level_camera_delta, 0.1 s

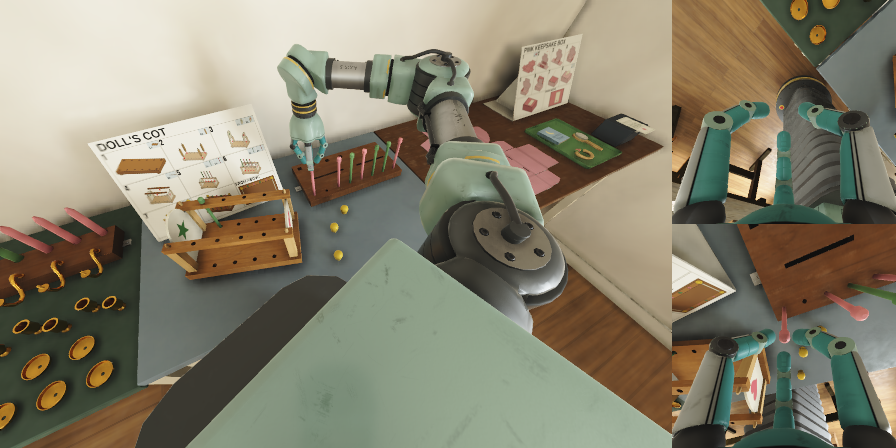R -75 437 541, 0 100 0, 91 0 -41, 24, tips 0 -20 147, 17 10 146, -18 10 147. L -481 287 -117, 0 100 0, -18 0 98, 38, tips 0 27 146, 24 -14 147, -23 -14 147. Base. Head -46 54. Camera 608, 0 81 58, 100 0 0

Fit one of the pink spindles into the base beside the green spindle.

R500512500500500500499i500501500m500500500 L500500500500500500501t500500500i500500500m500500500 B500500500
